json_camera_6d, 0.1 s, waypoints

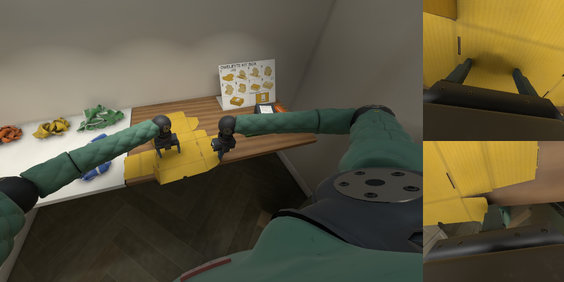R 45 80 859, -13 71 69, 94 -14 32, 0. L -228 66 899, 0 68 73, 95 -24 22, 90. Camera 716, 0 -68 -73
{"right": {"position": [0.045, 0.080, 0.859], "rotation": [-0.327, -0.691, 0.645, 0.935, -0.141, 0.324], "gripper": 0.000}, "left": {"position": [-0.228, 0.066, 0.899], "rotation": [-0.325, -0.691, 0.646, 0.946, -0.236, 0.223], "gripper": 0.090}}

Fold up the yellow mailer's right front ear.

{"right": {"position": [0.040, 0.075, 0.851], "rotation": [-0.327, -0.692, 0.644, 0.890, 0.004, 0.457], "gripper": 0.000}, "left": {"position": [-0.227, 0.074, 0.905], "rotation": [-0.324, -0.690, 0.647, 0.946, -0.238, 0.220], "gripper": 0.090}}
